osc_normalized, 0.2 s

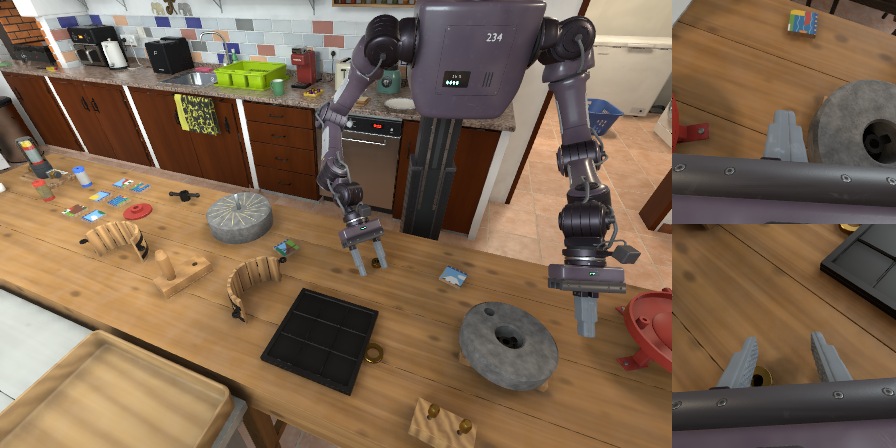R 444 -218 28, 62 38 -69, 53 -85 0, 54. L 643 181 106, 68 2 -73, 3 -100 0, 0. Base. Camera 1034 -245 636, -78 -9 -62, -11 99 -1

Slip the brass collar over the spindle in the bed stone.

[-0.187, 0.000, 0.115, 0.001, 0.008, -0.001, 0.02, -0.020, -0.008, -0.008, -0.007, 0.132, 0.000, 1.00, 0.000, 0.000, 0.000]
